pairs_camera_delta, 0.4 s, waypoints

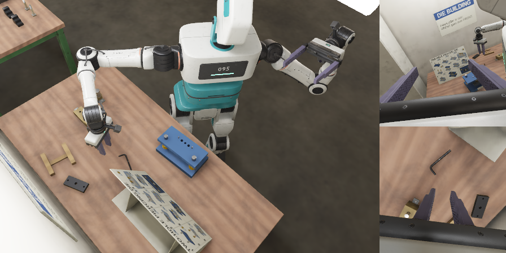R -367 93 1289, -7 53 84, -36 78 -52, 38. L 417 -207 1109, -76 59 -26, -62 -55 56, 128. Base. Camera 1283, 7 -54 -84

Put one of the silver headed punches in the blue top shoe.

R: position x=-4 y=+1 z=+1 rotation rx=-0.1 ry=+1.1 rz=+1.7 | L: position x=+0 y=+0 z=+0 | base forward=+0 left=+0 turn_left=+0.0
